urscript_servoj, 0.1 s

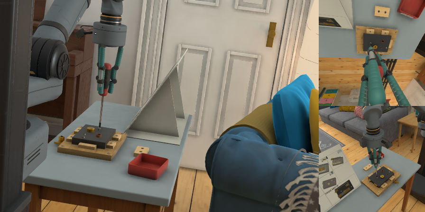R joints 14 -8 43 63 -26 88 10, 662 -90 173, -1 0 -100, -67 -74 0, 28. Torso joints 676. Camera -883 -416 529, 97 9 -24, 13 -98 12
servoj([0.2474, -0.1335, 0.7499, 1.1047, -0.4528, 1.5386, 0.1754])
rq_move(199)
set_torso([0.676])

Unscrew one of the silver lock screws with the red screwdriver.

servoj([0.1885, -0.0532, 0.7447, 1.1102, -0.4499, 1.5383, 0.6593])
rq_move(255)
